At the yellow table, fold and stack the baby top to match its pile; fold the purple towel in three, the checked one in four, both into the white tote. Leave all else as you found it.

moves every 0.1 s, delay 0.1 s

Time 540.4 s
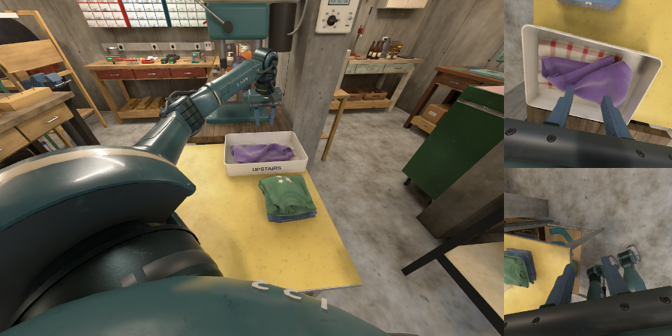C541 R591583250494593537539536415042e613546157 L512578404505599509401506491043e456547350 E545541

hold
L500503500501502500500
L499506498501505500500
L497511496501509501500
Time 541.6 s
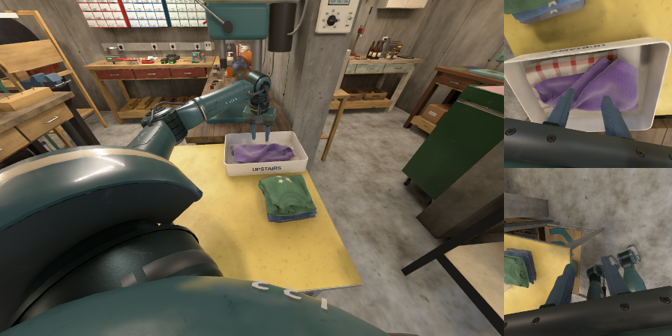C541 R591583250494593537539536415042e613546157 L508593399508599514404504529043e445553348 E545541

L497516494502512500497
L496516494502512501497
L496516495502513501500
L497517494502513500500
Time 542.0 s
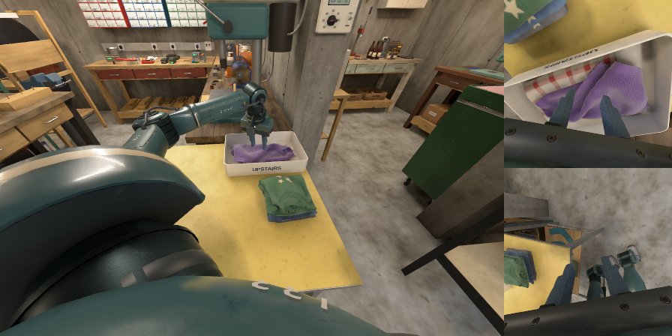C541 R591583250494593537539536415042e613546157 L507600397510598516412502547040e440554346 E545541

L496516494502512500500
L497512495502510500500
L498508497501506500500
L499504499500503500500
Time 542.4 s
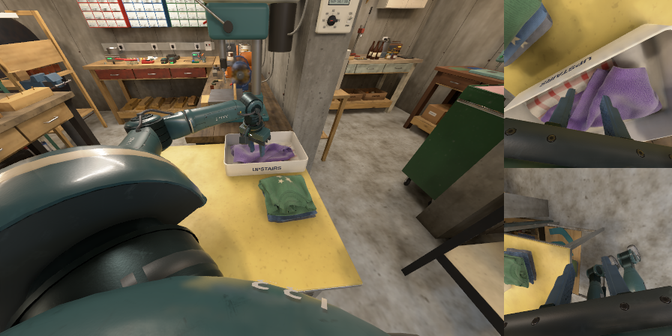C541 R591583250494593537539536415042e613546157 L506607394513598517421500561040e435556344 E545541

hold
hold
hold
L502504501
L503509503499501501495
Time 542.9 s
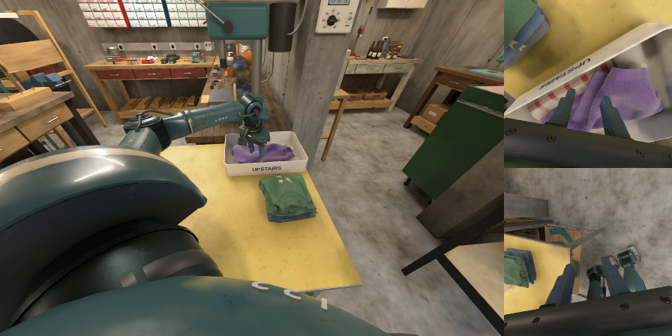C541 R591583250494593537539536415042e613546157 L506607394513598516422500562040e435556344 E545541

L503515505498503502500
L504518506498503502493
L504519505498503502500
L502518504499503501500
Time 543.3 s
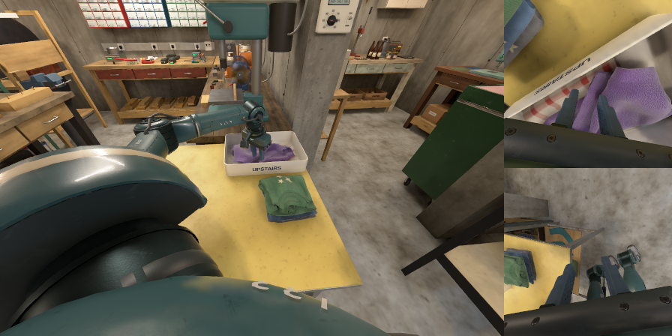C541 R591583250494593537539536415042e613546157 L507614397511598513424500565030e439558345 E545541

L501516503499503501500
L500514502
L499513502
L498512501
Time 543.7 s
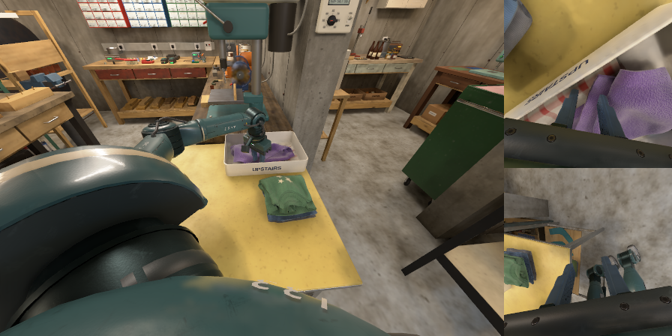C541 R591583250494593537539536415042e613546157 L508621398510599511426500568030e442561345 E545541

L499508500
L499505500
hold
L500501500
